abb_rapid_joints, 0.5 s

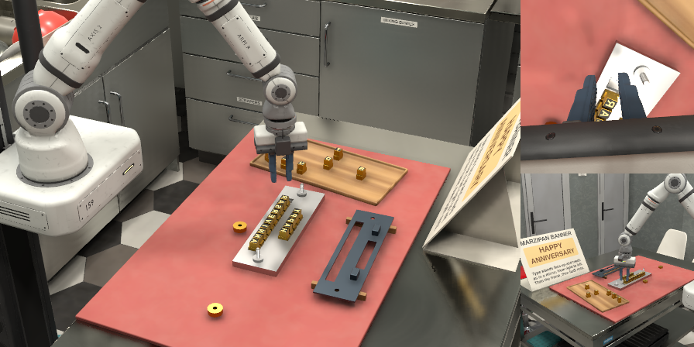R joints -28 35 112 -1 32 86, 499 227 949, 1 0 -100, 85 53 1, 23. Torso joints 587. Base. Camera 1153 -1274 1982, -36 77 -53, 91 41 -2
MoveAbsJ [-27.5,35.0,112.2,-0.6,32.3,86.2], vmax, fine, tool0;
g_MoveTo 23.1;
Set_torso [587.1];
Set_base [0.0,0.0,0.0];

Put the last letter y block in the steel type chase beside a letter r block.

MoveAbsJ [-37.8,35.1,112.3,-0.6,32.4,34.7], vmax, fine, tool0;
